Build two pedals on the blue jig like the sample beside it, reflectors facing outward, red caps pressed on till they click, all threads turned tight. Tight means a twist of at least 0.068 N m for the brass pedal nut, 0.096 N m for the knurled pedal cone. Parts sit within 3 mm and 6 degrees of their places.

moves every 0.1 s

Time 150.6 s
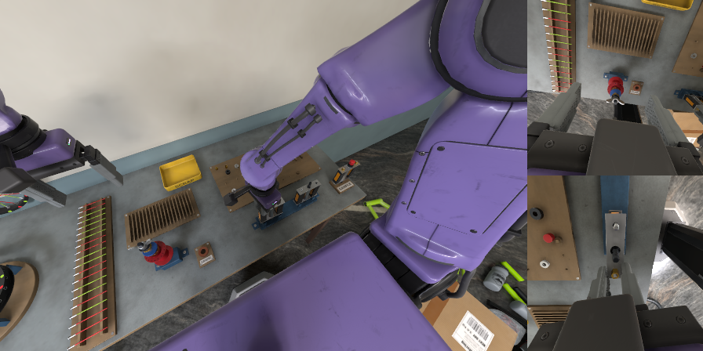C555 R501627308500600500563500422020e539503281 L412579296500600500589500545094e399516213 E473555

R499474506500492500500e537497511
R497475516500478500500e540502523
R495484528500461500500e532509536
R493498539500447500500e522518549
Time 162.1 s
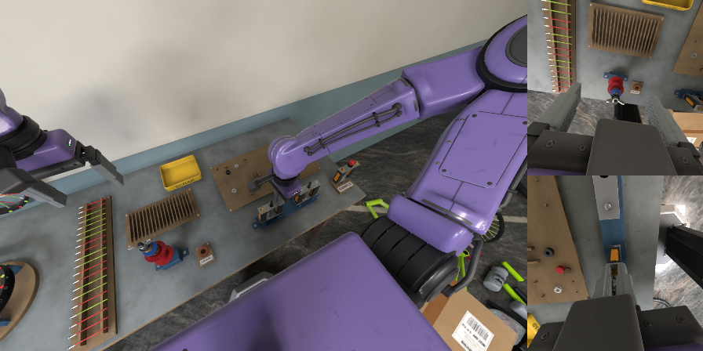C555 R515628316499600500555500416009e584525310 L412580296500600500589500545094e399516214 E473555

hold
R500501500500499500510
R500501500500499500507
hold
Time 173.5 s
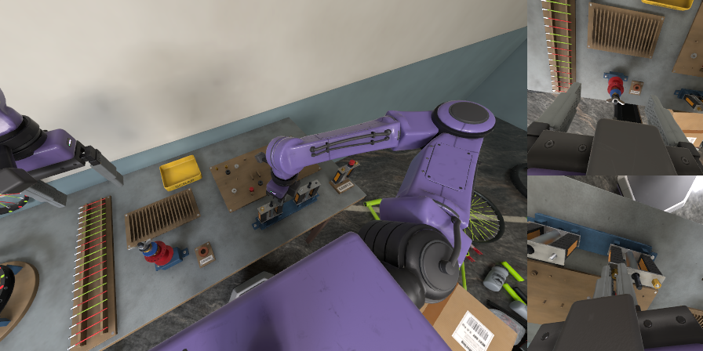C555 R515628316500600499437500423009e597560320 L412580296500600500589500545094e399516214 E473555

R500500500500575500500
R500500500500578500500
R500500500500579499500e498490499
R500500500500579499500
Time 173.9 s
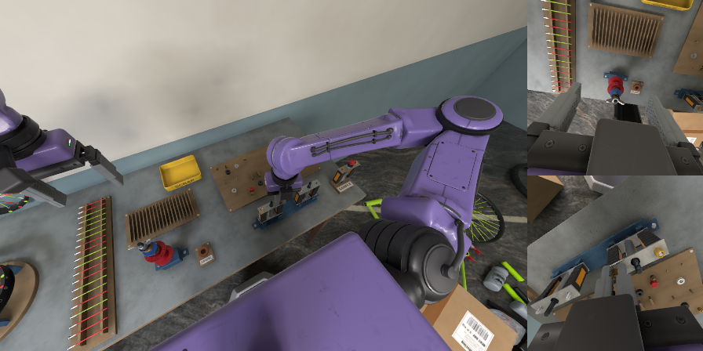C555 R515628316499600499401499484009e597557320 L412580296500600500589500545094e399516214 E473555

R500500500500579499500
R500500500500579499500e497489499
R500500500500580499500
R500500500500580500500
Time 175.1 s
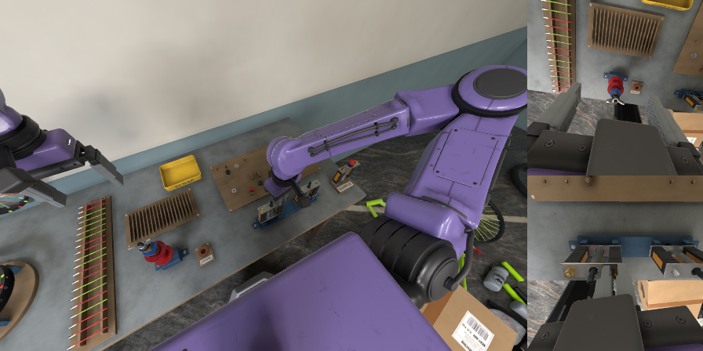C555 R515628315500600500584500554009e593542317 L412579296500600500589500545094e399516214 E473555

R500500500499579500500e490477493
R500500500499579500500e489476492
R501500500500579499500e487473490
R501500501500580499500
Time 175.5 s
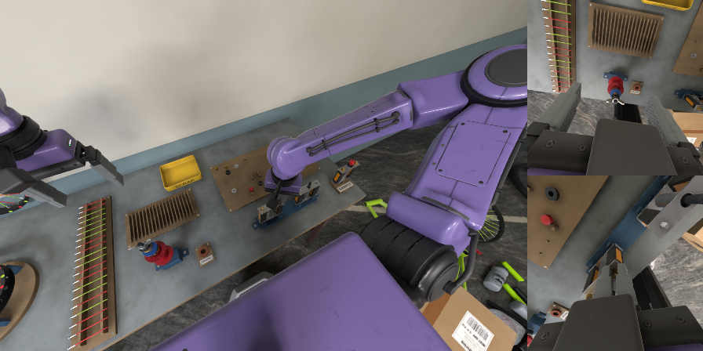C555 R515628315499600500598500481009e589535315 L412580296500600500589500545094e398516214 E473555

R500500501500576499500e483471487
R500500501500555500500
R501500500500532500500
hold
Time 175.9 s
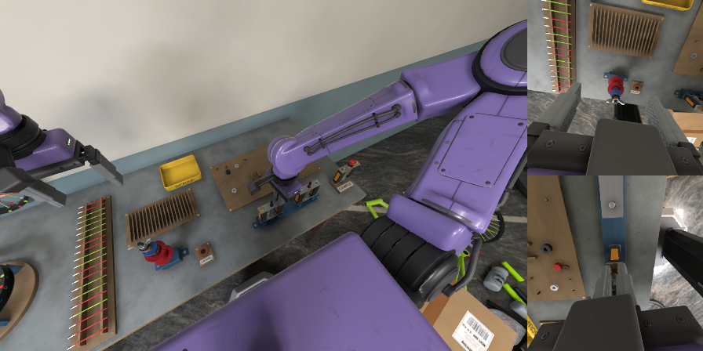C555 R515628316500600500556500417009e585527311 L412579296500600500589500545094e399516214 E473555

hold
hold
hold
R500500500500500500510
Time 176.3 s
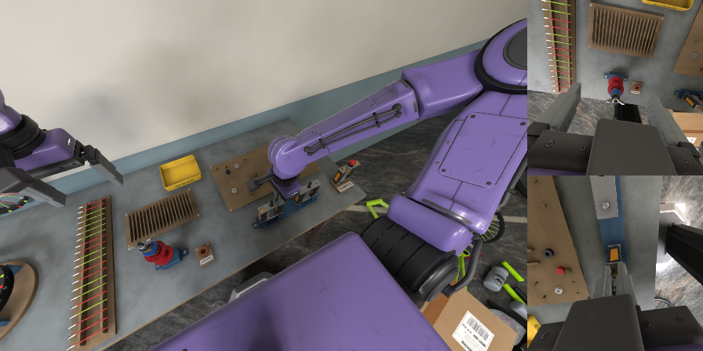C555 R515628315499600500553500415009e585526311 L412579296500600500589500545094e399516213 E473555

R500500500500499500507
hold
R500500500
R500500500500496500500
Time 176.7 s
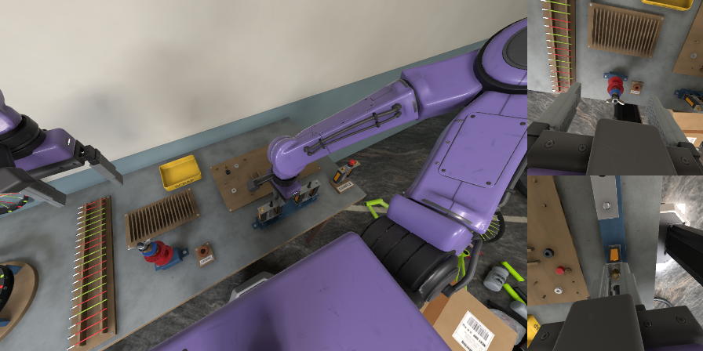C555 R515628315499600500553500415016e585526311 L412579296500600500589500545094e399516213 E473555

R500500500500477500500e507510505
R500500500500454500500
R500500500500437500500e515526512
R500499500500429500500
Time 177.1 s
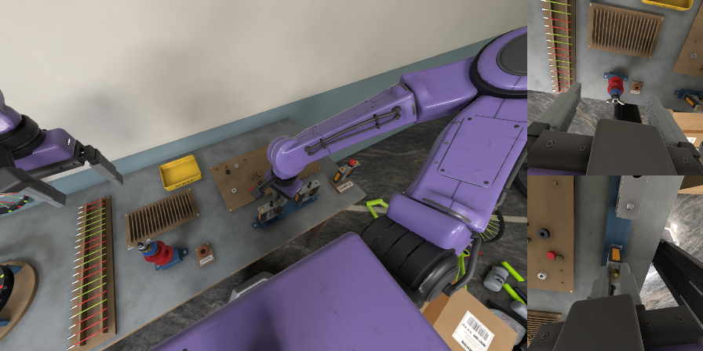C555 R515628315500600500581500442016e587531313 L412579296500600500589500545094e399516213 E473555

R500500500500426500500e516529512
R500500501500424501500
R500500500500424501500
R501500500500424501500e510523506
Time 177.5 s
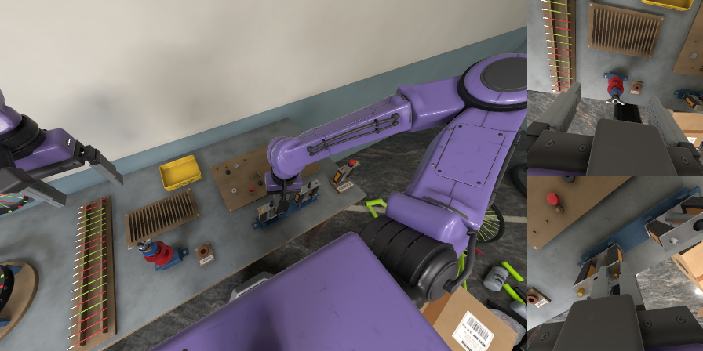C555 R515628316500600499598501520016e592540316 L412579296500600500589500545094e399516213 E473555

R501500500500424500500
R500500500500424500500e507521506
R500500500500424500500
R500500500500424501500
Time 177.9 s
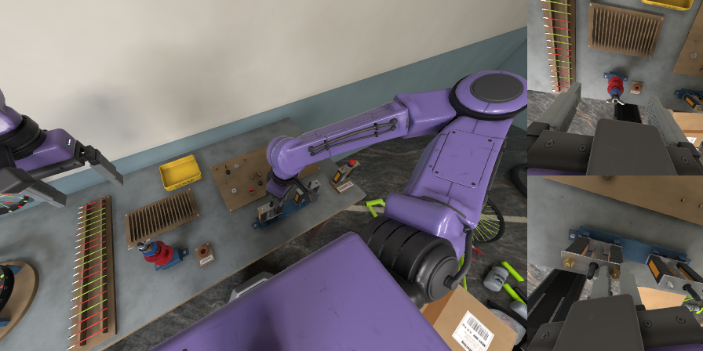C555 R515628315500600499551500586016e594546318 L412579296500600500589500545094e399516213 E473555

R500500500500424501500e506517503
R500500500500424501500
R500500500501424501500
R500500500501424501500e503513502
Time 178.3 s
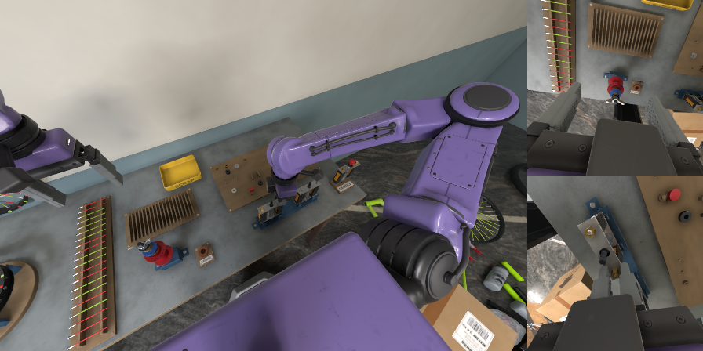C555 R515628316500600499470500595016e596551319 L412579296500600500589500545094e399516213 E473555

R500500500501424500500
R500500500500424500500e502513503
R500500500500424500500
R500500500500428500500
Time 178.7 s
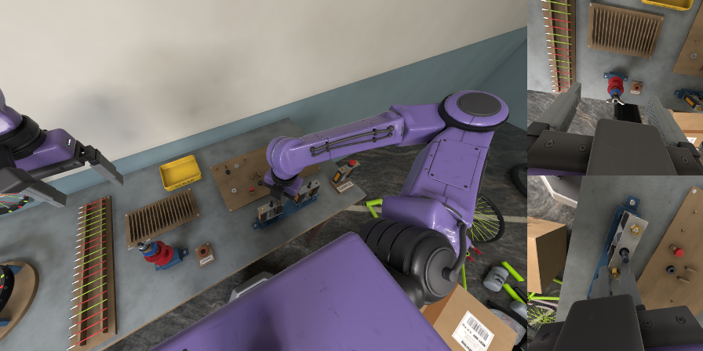C555 R515628316500600500409500542016e597555320 L412579296500600500589500545094e399516213 E473555

R500500500500447501500
hold
hold
R500500500500496500500
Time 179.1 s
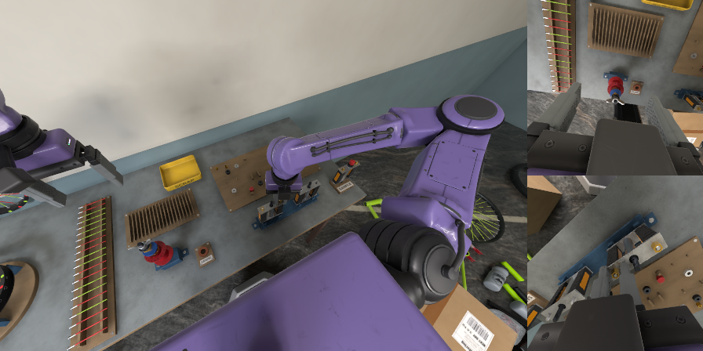C555 R515628316499600500400499498016e597556320 L412579296500600500589500545094e399516213 E473555

hold
hold
R500500500500500500484
hold
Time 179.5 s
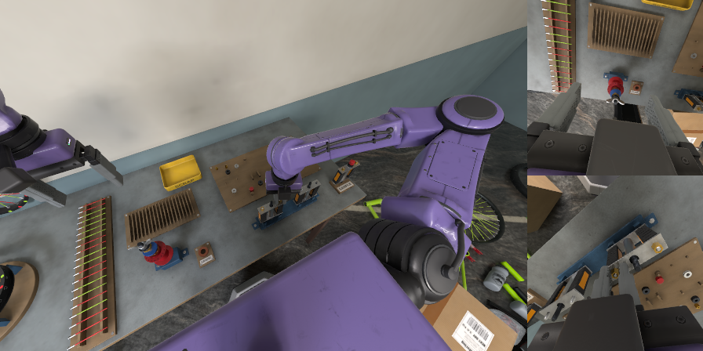C555 R515628316500600500400500496009e597556320 L412579296500600500589500545094e399516213 E473555

hold
hold
R500500500500503500500
R500500500500521500500
R500500500500541500500e499495499
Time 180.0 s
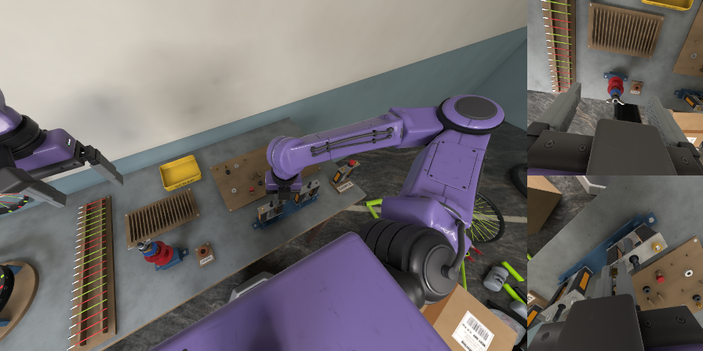C555 R515628316499600500400499498009e597556320 L412579296500600500589500545094e399516213 E473555

R500500500500557499500
R500500500500564499500e498493500
R500500500500566499500
R500500500500567500500
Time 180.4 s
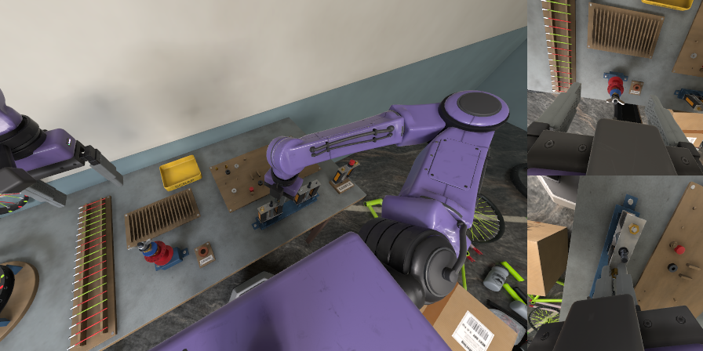C555 R515628316500600500422500562009e597554319 L412579296500600500589500545094e399516213 E473555

R500500500500568500500
R500500500500567500500e496490498
R500500500500561499500
R500500500500553499500
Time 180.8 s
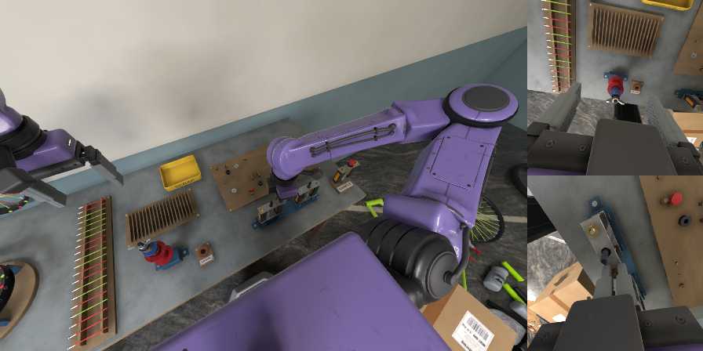C555 R515628316499600500483500598009e596550319 L412580296500600500589500545094e398516214 E473555

R500500500500542500500
R500500500500533500500
R500500500500526500500e499497499
R500500500499523500500
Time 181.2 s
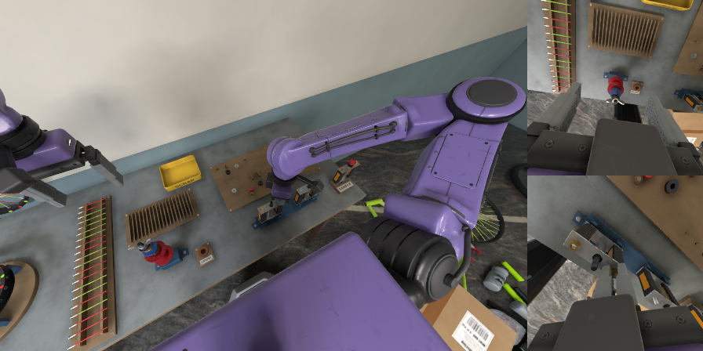C555 R515628316500600500524500597009e595548318 L412580296500600500589500545094e399516214 E473555

R500500500499522500500
R500500500500522500500
R500500500500522500500
R500500500500523500500
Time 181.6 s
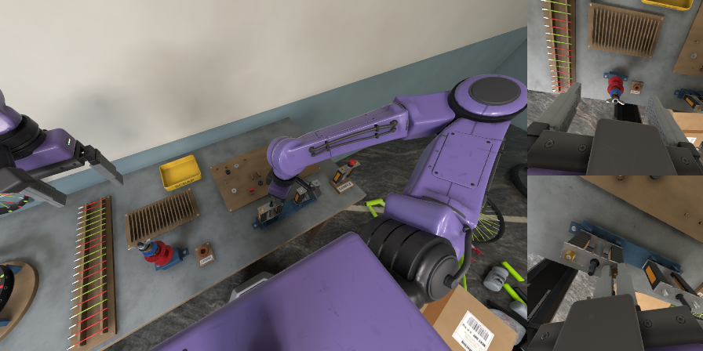C555 R515628316499600500547500588009e595546318 L412579296500600500589500545094e399516214 E473555

R500500500500529500500e498494499
R500500500500536500500
R500500500500544500500
R500500501499550499500e495489498
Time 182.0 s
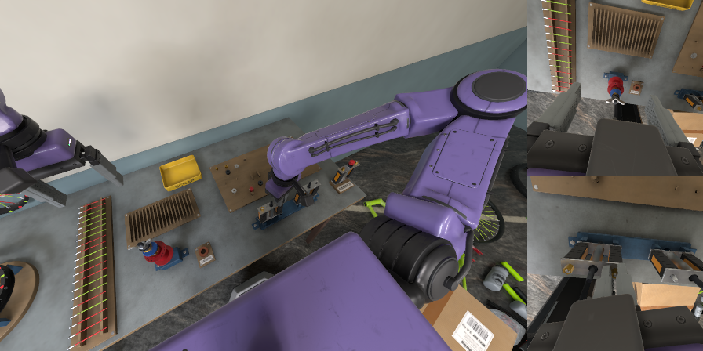C555 R515628315499600500571500570009e594544317 L412580296500600500589500545094e399516214 E473555

R500500501499553499500
R500500501500552500500
R500500501500538500500
R500500501500522500500
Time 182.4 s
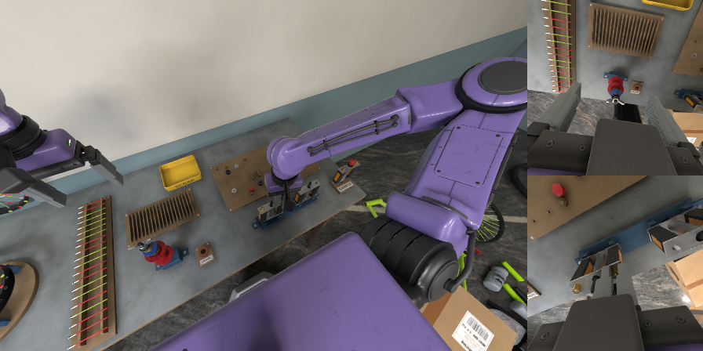C555 R515628316500600500598501517010e592540316 L412580296500600500589500545094e399516214 E473555

hold
hold
hold
hold
